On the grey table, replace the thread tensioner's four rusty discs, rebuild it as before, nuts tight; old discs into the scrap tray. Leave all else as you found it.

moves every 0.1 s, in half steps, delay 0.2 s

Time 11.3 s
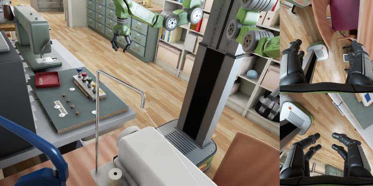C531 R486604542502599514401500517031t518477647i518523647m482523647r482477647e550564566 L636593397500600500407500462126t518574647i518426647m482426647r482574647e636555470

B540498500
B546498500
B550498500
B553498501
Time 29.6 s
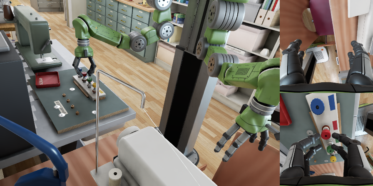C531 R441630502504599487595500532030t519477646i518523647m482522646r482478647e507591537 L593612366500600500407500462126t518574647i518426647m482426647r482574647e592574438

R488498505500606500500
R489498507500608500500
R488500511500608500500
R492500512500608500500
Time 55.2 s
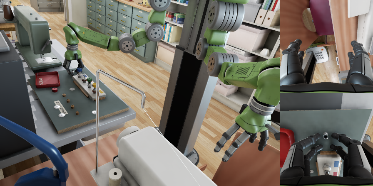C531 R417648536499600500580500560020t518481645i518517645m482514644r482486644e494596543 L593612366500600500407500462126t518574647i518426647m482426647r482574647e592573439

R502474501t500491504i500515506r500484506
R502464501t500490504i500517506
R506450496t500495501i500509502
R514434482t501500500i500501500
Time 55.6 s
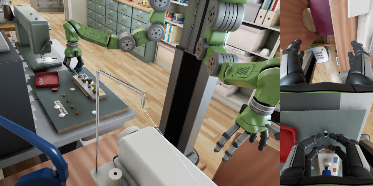C531 R418642535499600500580501561027t518478647i518521647m482518646r482482646e494594543 L593612366500600500407500462126t518574647i518426647m482426647r482574647e592573439

R526424466t500502499i500497499
R539430450m500501500
R553446435t500501500
R558464424
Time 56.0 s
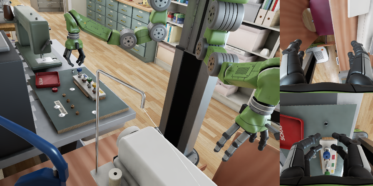C531 R423627528499600500580501560027t518479646i518522647m482520647r482479646e496588541 L593612366500600500407500462126t518574647i518426647m482426647r482574647e592573439

R562480419499500497500
R559500422
R555516427
R546530443
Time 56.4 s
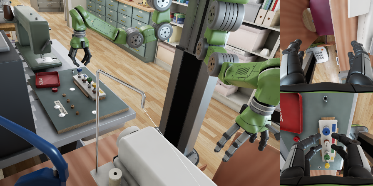C531 R434622513499600500580501561027t519479647i518521647m482521647r482479646e502586538 L593612366500600500407500462126t518574647i518426647m482426647r482574647e592573439

R530540466
R514544482
R504540495
R502534501
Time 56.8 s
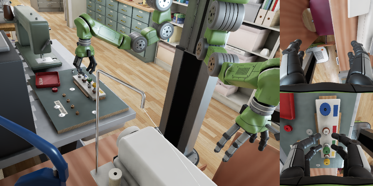C531 R443629502499600500580500561027t519479647i518521647m482521647r482479646e508591535 L593612365500600500407500462126t518574647i518426647m482426647r482574647e592573439

R501530503
R501524503
R501518503
R499514502
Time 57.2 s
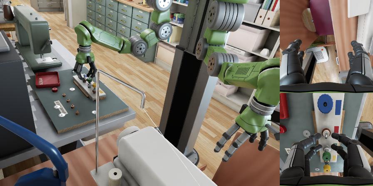C531 R443637502500600500580500561027t519479647i518521647m482521647r482479646e508596536 L593612366500600500407500462126t518574647i518426647m482426647r482574647e592573439

R499510502
hold
R501500503
hold
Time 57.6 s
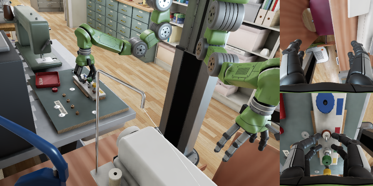C531 R443640502500600500580500560027t519479647i518521647m482521647r482479646e509598536 L593612366500600500407500462126t518574647i518426647m482426647r482574647e592573439

hold
Rt500501500m500499500
Rt500505500i500495500m500495500r500504500
Rt500505500
Rt500505500i500495500m500495500r500504500
Rt500501500i500501500m500496500r500504500
Rt500503499i500495499m500496499r500504499
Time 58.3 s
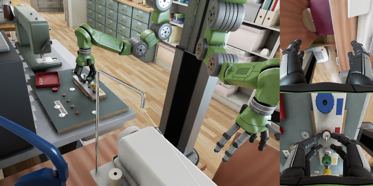C531 R443640502500600500580501560020t519483647i518518647m482517647r482482646e509598536 L593612366500600500407500462126t518574647i518426647m482426647r482574647e592573439

Rt500506498i500490497m500492497r500507498
R501498503
R501492503t500508497i500490496m500493497r500506497
R499484502t500509497i500489496m500495498r500506498
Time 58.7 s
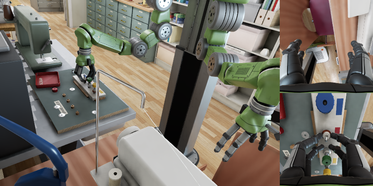C531 R443640502500600500580501560017t519484647i518517647m482512646r482487646e509598536 L593612366500600500407500462126t518574647i518426647m482426647r482574647e592573439

R500476500t500510496i500488496m500495498r500506498
R502472501t500511496i500486495m500495498r500505498
R501468503t500508498i500490497m500498500r500501500
R501466503t500506498i500491497m500501500r500499500
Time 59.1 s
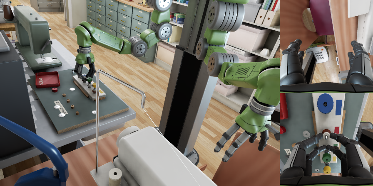C531 R443637502500600500580501560015t519485647i518516646m482506643r482493643e508597536 L593612366500600500407500462126t518574647i518426647m482426647r482574647e592573439

R501468503
R491472495
R474480483
R455488471
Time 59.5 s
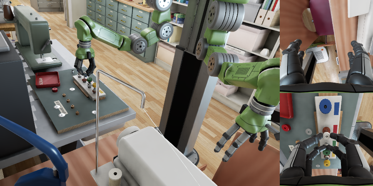C531 R443630502499600500580501560016t519485647i518517647m482507643r482492644e508592535 L593612366500600500407500462126t518574647i518426647m482426647r482574647e592573439

R441496460
R433502455t500507497i500490497m500498500r500501500
R431508454t500509497i500488496m500497499r500503499
R431516454t500510496i500486495m500495498r500505498
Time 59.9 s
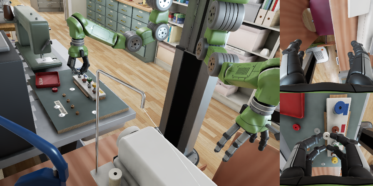C531 R434627496500600500580500560016t519485647i518517647m482507643r482492644e498589530 L593612366500600500407500462126t518574647i518426647m482426647r482574647e592573439

R431522454t500511496i500484494m500494498r500506498
R438530459t500512495i500482493m500492497r500507497
R450538465t500513494i500481492m500491496r500509496
R466544476t500508497i500487495m500490496r500510496
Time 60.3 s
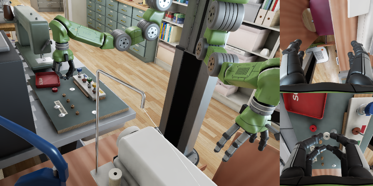C531 R418631485501600501580499560015t519486647i518516647m482506643r482493643e484586521 L593612366500600500407500462126t518574647i518426647m482426647r482574647e592573439

R481544488t500493503i500508504m500508503r500494503
R491538495
R498520499
Rr500497501
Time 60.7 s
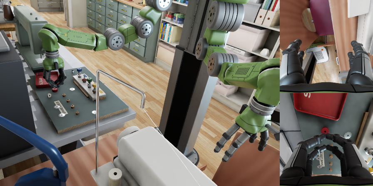C531 R410640479501600500580499561000t519492644i518506644m482506644r482493644e477584517 L593612365500600500407500462126t518574647i518426647m482426647r482574647e592573439

hold
R501498503500500500500
hold
hold
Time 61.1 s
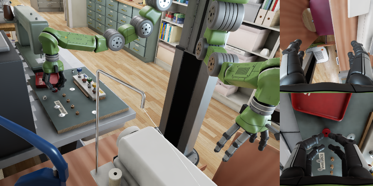C531 R409642479500600500580500560010t519487646i518513647m482513646r482487646e477585517 L593612366500600500407500462126t518574647i518426647m482426647r482574647e592573439

hold
R499492496500496500500t500496500i500504500m500504500r500496500
R498484487500490500500t500492500i500508500m500509500r500491500
R497478472500482500500
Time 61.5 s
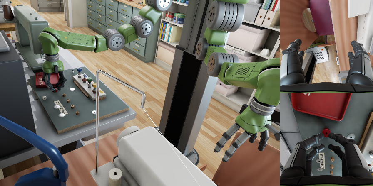C531 R409642479500600500580500560011t519487646i518513647m482513646r482487646e477585517 L593612366500600500407500462126t518574647i518426647m482426647r482574647e592573439

R495478458500474500500i500505500
R490480446499472502500
R489490444499472502500
R491498451498472499500
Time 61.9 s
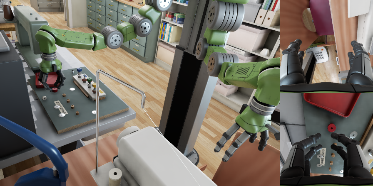C531 R408638471500600500569500572026t519479646i518521647m482521646r482479646e473578511 L593612366500600500407500462126t518574647i518426647m482426647r482574647e592573439

R495504463498472499500
R497506478499480502500
R498506487499488502500
hold
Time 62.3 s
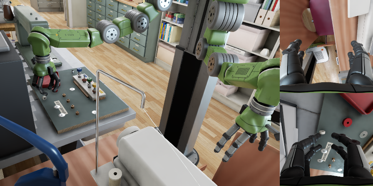C531 R406638461500600500553500585027t519479646i518521647m482522646r482478646e470571505 L593612365500600500407500462126t518574647i518426647m482426647r482574647e592573439

hold
hold
hold
R501504503
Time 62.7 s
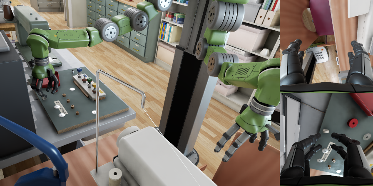C531 R406639459500600500550500587027t519479646i518521647m482522646r482478646e469570504 L593612366500600500407500462126t518574647i518426647m482426647r482574647e592573439

R500512500500504500500
R500520500
R500526500498504499500
R501528503
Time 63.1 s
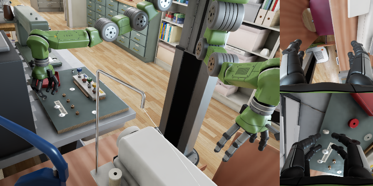C531 R406641459500600500551500586027t519479646i518521647m482522646r482478646e469569504 L593612366500600500407500462126t518574647i518426647m482426647r482574647e592573439

R501524503
R503518503
R503508503
hold
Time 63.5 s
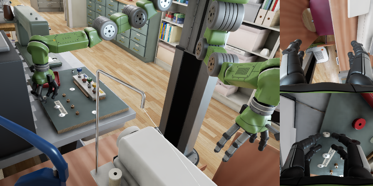C531 R405647459500600500552500585027t519479646i518521647m482522646r482478646e467567503 L593612366500600500407500462126t518574647i518426647m482426647r482574647e592573439

R501498503
hold
hold
hold
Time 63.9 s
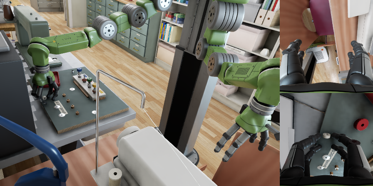C531 R405648459500600500552500585027t519479646i518521647m482522646r482478646e467567502 L593612366500600500407500462126t518574647i518426647m482426647r482574647e592573439

hold
hold
R504498506
hold
hold
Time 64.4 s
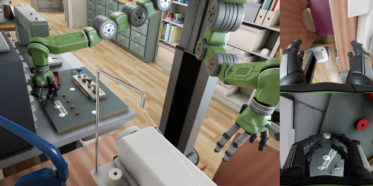C531 R405648459500600500552500585027t519479646i518521647m482522646r482478646e467567503 L593612366500600500407500462126t518574647i518426647m482426647r482574647e592573439

hold
Rt500503500i500497500m500498500r500502500
Rt500505500i500495500m500496500r500504500
Rr500504500
Rt500505500i500495500m500496500r500504500
Ri500496500m500496500r500504500
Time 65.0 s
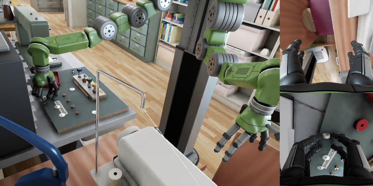C531 R405648459500600499552500585022t519481646i518519647m482520646r482480646e467568503 L593612366500600500407500462126t518574647i518426647m482426647r482574647e592573439

Rt500499500i500499500r500504500
R503498503t500502499i500496498r500502499
Rt500508497i500489496m500493497r500508497
Rt500513495i500484493m500487494r500513494
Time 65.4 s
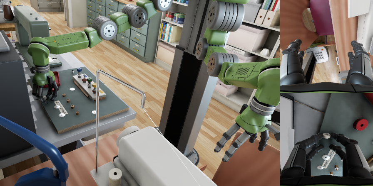C531 R405648459500600500552500585017t519484647i518517647m482516646r482485646e467568503 L593612366500600500407500462126t518574647i518426647m482426647r482574647e592573439

Rt500514495i500482493m500486494r500514494
Ri500481493m500490496
R503494503
R503492503i500481492
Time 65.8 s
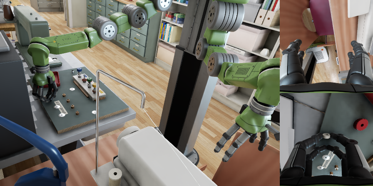C531 R405648459500600499552500585014t519486646i518516646m482507642r482494642e467568503 L593612366500600500407500462126t518574647i518426647m482426647r482574647e592573439

R501488503
R501482503500504500500
R506476502500518500500
R509476499500536500500
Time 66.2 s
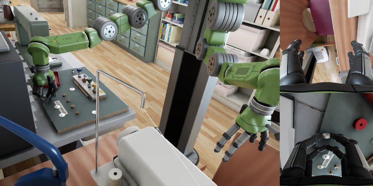C531 R405647459500600499552500585014t519486647i518515646m482506642r482494642e468568503 L593612366500600500407500462126t518574647i518426647m482426647r482574647e592573439

R516478495500566500500
R523482493500594500500
R525490493500606500500
R522496497501606498500
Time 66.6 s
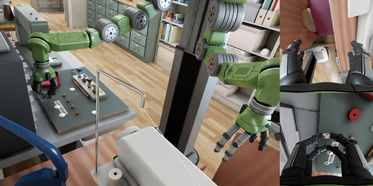C531 R407642458500600499575501566014t519486647i518515646m482506642r482494642e470571503 L593612366500600500407500462126t518574647i518426647m482426647r482574647e592573439

R517502499501606498500
R511504504500608500500
R506504508500608500500
R503504509500602500500
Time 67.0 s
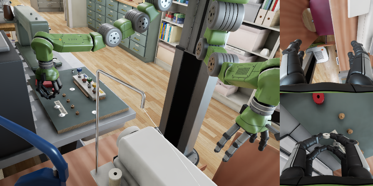C531 R411641457500600500600500492014t519486647i518515646m482506642r482494642e473576504 L593612366500600500407500462126t518574647i518426647m482426647r482574647e592573439

R503502509500576500500
R504504508498546499500
R503502505498522499500
R501498504500508500500
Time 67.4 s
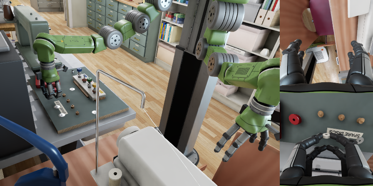C531 R412642458500600500570500428014t519486647i518515646m482506642r482494642e474579505 L593612366500600500407500462126t518574647i518426647m482426647r482574647e592573439

hold
hold
hold
hold
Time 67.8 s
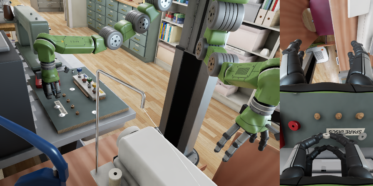C531 R412643458500600500562500421014t519486647i518515646m482506642r482494642e475580505 L593612366500600500407500462126t518574647i518426647m482426647r482574647e592573439

hold
R500498500
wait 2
R503500503
hold
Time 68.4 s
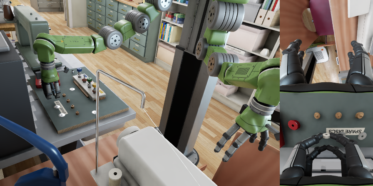C531 R412643458500600500562500421014t519486647i518515646m482506642r482494642e474579505 L593612366500600500407500462126t518574647i518426647m482426647r482574647e592573439

hold
hold
R501498503497500503500
R501496504493500508500
R503498505489500515500
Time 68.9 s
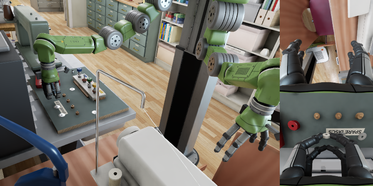C531 R412643458500600500562500421014t519486647i518515646m482506642r482494642e474579505 L593612366500600500407500462126t518574647i518426647m482426647r482574647e592573439

R506498506482500524500
R508498507476500530500
R508498509471500537500
R508502509468500540500
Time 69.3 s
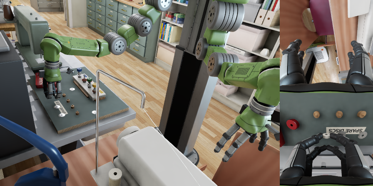C531 R412643458488599491562500421014t519486647i518515646m482506642r482494642e481589510 L593612365500600500407500462126t518574647i518426647m482426647r482574647e592573439

R508508509468500540500
R508510507469500538500t500514494i500482493
R508512507472500535500
R506512506478500529500
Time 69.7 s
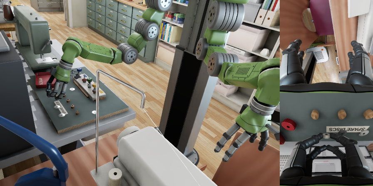C531 R413643459462587470562500421014t519486647i518515646m482506642r482494642e498605523 L593612366500600500407500462126t518574647i518426647m482426647r482574647e592573439

R505510504483500520500
R503506503490500511500
hold
hold
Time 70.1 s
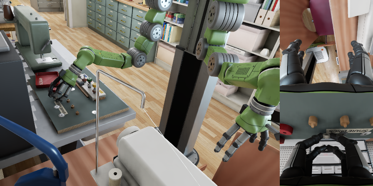C531 R414645460445571457562500421014t519486646i518516647m482506642r482494642e510612532 L593612366500600500407500462126t518574647i518426647m482426647r482574647e592573439

hold
Rt500510496i500486495m500495498r500505498
Rt500503499i500495499m500498500r500502500
Rt500499500i500501500m500501500r500499500
Rt500499500m500501500r500499500
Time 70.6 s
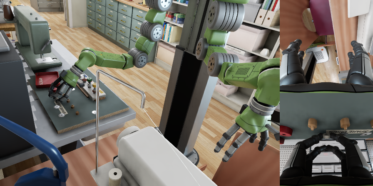C531 R414645460444570456562500421014t519486647i518516647m482506642r482494642e511613533 L593612366500600500407500462126t518574647i518426647m482426647r482574647e592573439

Rt500498500i500501500m500502500r500498500
Rt500498500i500502500m500502500r500498500
Rt500494500i500505500m500507501r500493501
Rt500493499i500507499m500512502r500488502
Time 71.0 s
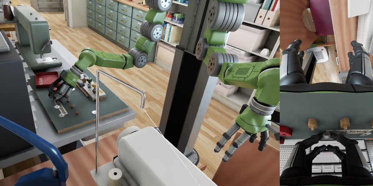C531 R414645460444570456562500421018t519484647i518518647m482508643r482492643e511613533 L593612366500600500407500462126t518574647i518426647m482426647r482574647e592573439

Rt500495500i500505500m500512503r500488503
Ri500503500m500509502r500491502
Rt500499500i500501500r500494501
R499496502501500498500m500503501r500497501
